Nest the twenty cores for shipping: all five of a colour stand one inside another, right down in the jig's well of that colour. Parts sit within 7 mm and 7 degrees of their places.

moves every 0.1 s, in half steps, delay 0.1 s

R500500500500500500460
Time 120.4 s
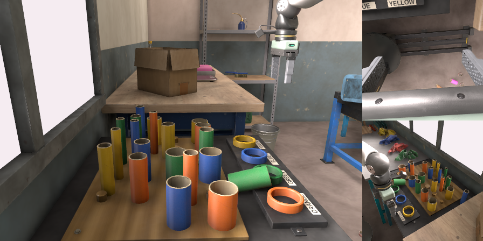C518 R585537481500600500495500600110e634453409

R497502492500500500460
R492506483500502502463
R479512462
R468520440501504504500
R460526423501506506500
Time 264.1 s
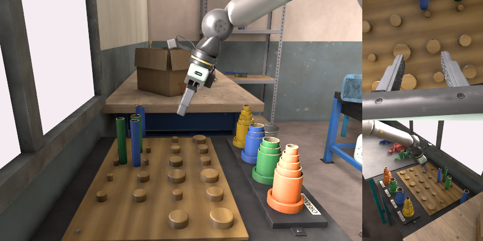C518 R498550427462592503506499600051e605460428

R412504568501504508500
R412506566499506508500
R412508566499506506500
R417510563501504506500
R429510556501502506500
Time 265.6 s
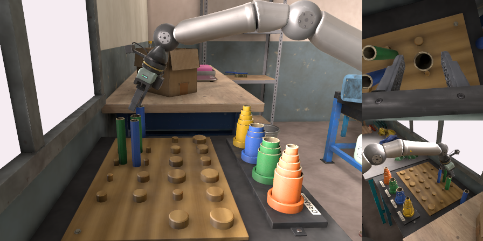C518 R463555453455589506512500599051e579492441

R498538500
R500530500
R500522500
R500510500
hold
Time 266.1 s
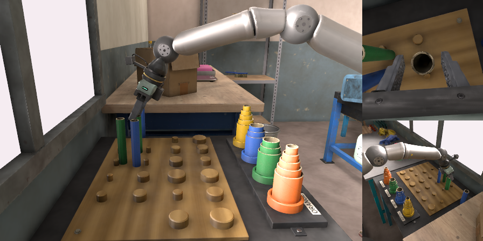C518 R463563453455589506512500599051e578494441

hold
R500500500500500500479
hold
hold
R500500500500500500497
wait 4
R500486500
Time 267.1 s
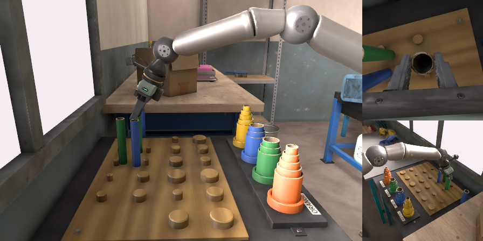C518 R463563453455589506512500599032e578494441

R500470500
R500454500
R506448497500502500500
R532450484500506500500
R565458469500508500500
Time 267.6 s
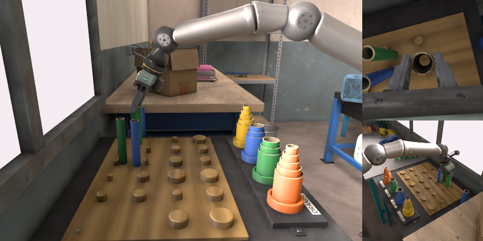C518 R463556453455589506513500599032e579491441

R583464459500510500500
R591468458500512500500
R595472455500512498500
R597472455500514498500
R595474455502514498500
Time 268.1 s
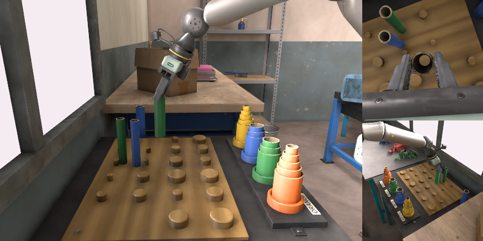C518 R486545442455589510523500597032e598466431

R595474455502514498500
R595474455500514500500
R597476453500512500500
R597476453500512498500
R595476453500514498500
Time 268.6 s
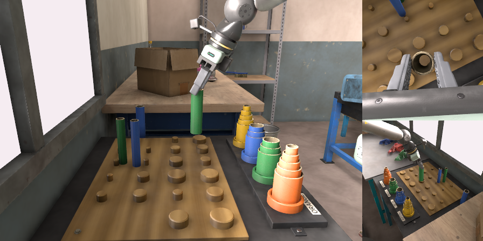C518 R513537430457589516535500594032e621450422

R595478453500514498500
R595480453502514498500
R595480455502514498500
R595482455500512500500
R587490458500512500500
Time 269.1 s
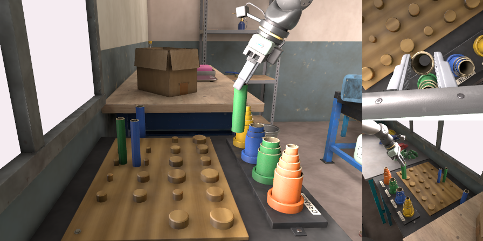C518 R539531417460589521547500588032e643443423

R572500464500510498500
R543510476502506498500
R519514490
R505512495
hold
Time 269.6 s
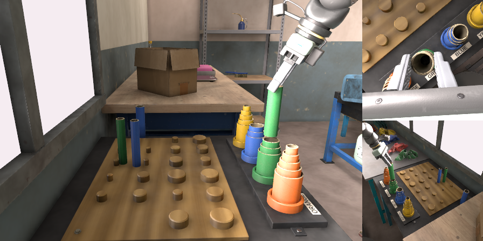C518 R555532409462589525553499585032e653441427

hold
hold
R500504502498500500500
R500508502
R500510500
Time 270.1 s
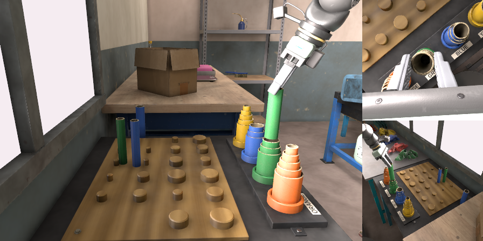C518 R556533410462589524553500585032e653441427

R500514500
R500522500
R500532500
R500548500
R502560500
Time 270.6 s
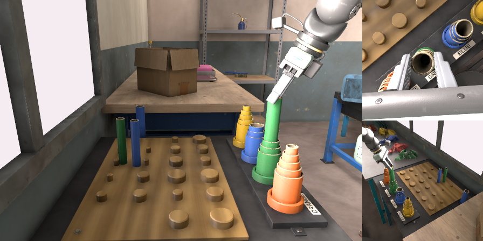C518 R556540409462589524553500585032e651441426

R500564500
R500564500
R500564500
R502560498
R500542500
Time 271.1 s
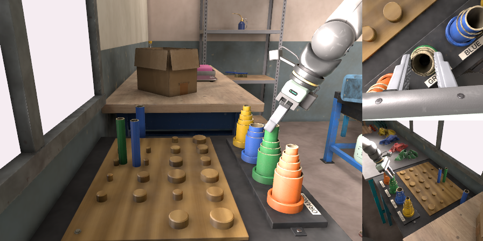C518 R556558409462589524553500585032e642444419

R500520502
R500506500
hold
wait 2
R500500500500500500515
hold
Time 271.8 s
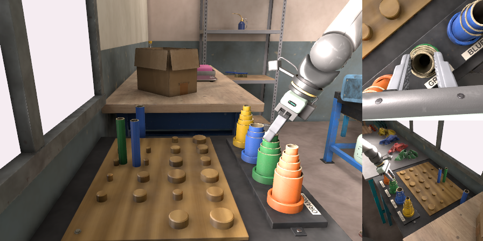C518 R556562409462589524553500585032e638445415

hold
hold
R500492500
R500480500
R490470503
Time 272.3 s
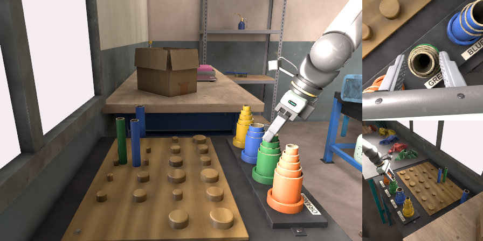C518 R556561409462589524553500585047e639445416

R471464508500498502500
R443466513500496502496
R418472519502494504500
R400482523502492504500
R394486526502492504500
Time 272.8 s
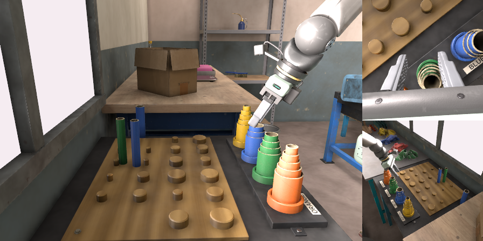C518 R544553412459588524551500586043e636445417

R395488528503492506500
R394490526501492506500
R394492526501492506500
R392494526503492506500
R394494524503492506500
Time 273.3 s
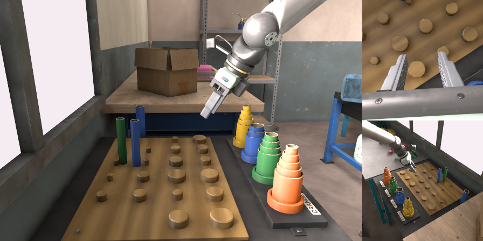C518 R514550420454586522544501590043e618453417

R394496524501492506500
R394496526501492506500
R394496526503492506500
R394498524503492506500
R394498524503492506500
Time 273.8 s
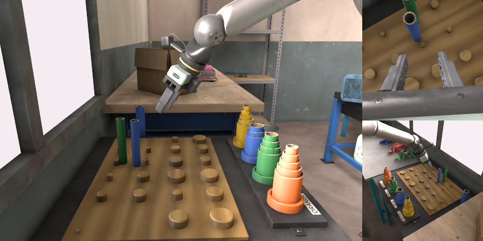C518 R488548426450584520538501592043e599466421

R398500523503492506500
R404504522501492506500
R423506516501494504500
R453508512
R476506503500498502500
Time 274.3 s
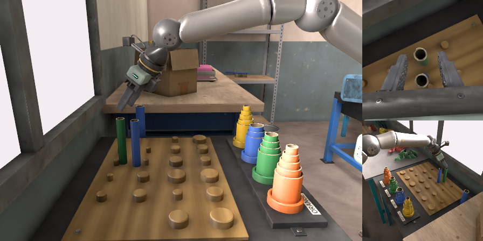C518 R459549433445582518531500595043e581489428

R490504501500498502500
hold
hold
hold
R500510498
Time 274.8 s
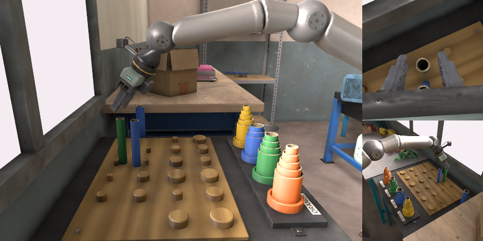C518 R456550434444581517530500595043e578493428

R502522498
R502534498
R500538498
R500532498
R500522500
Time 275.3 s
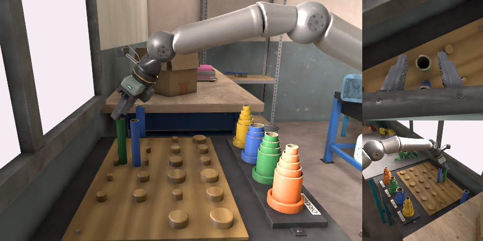C518 R456556433444581517530500595043e578494428

hold
hold
R500500500500500500479
R500500500
hold
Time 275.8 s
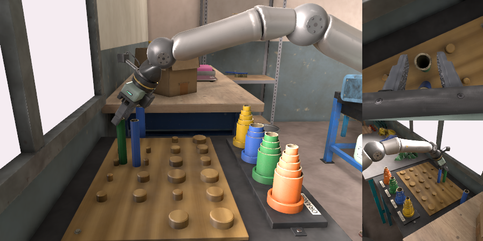C518 R456559433444581517530500595025e577495428

hold
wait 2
R500486500
R500468500
R500454500
R500446500
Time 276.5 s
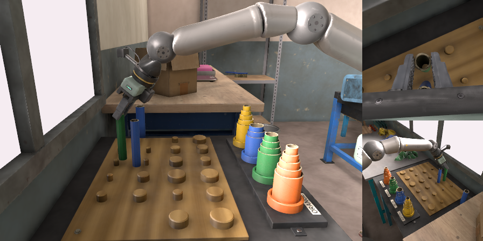C518 R456555433444581517530500595023e578494428

R500428500
R502412500
R504400499
R510398499
R531408492500504500500
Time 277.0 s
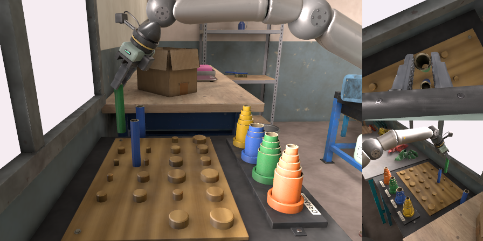C518 R456532433444581517530500595023e579491428

R555422485500506500500
R576450480500508500500
R592482478500510500500
R602498477500510500500
R606502476500510500500
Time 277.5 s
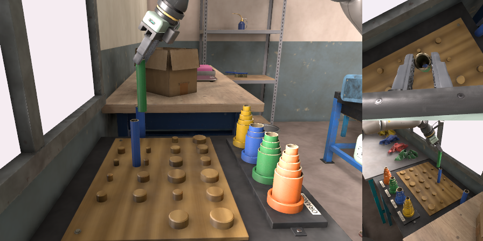C518 R476517428445581521536501593023e595469425

R608506474500510498500
R608506474500510498500e586444491
R606506474500512498500e582452497
R606506474500512498500
R606506474500510498500
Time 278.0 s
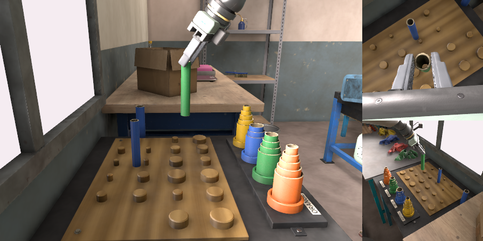C518 R502518422447581526545501589023e621451421

R606504476500512498500
R606506474502512498500
R605508472502510498500
R606508474500510498500
R604510475500512498500
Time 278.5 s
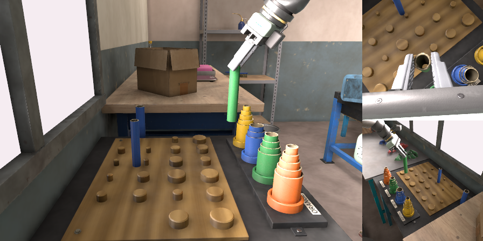C518 R535520414450581531554501584023e642443423

R594512476500510498500
R580516480500508498500
R551516487500506498500
R523518493
R508512497
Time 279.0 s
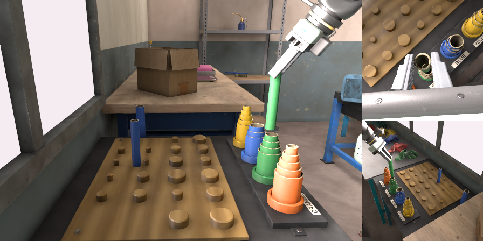C518 R555524409453581534560501580023e656440429

hold
hold
hold
R501504504
R501510504
R498512502
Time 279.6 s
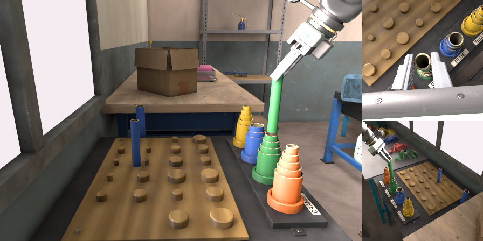C518 R556525409453581534560501580023e656440428

R500514500
R500522500
R500534500
R500554500
R500568500
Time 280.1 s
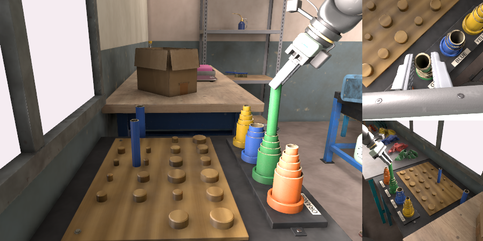C518 R556531409453581535560501580023e653441427

R500574500
R500576500
R500576500
R500572500
R502548500
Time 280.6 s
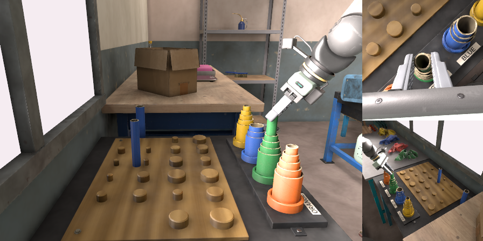C518 R556551409453581535560501580023e643443420

R502522500
hold
R500502500500500500497
hold
hold
hold
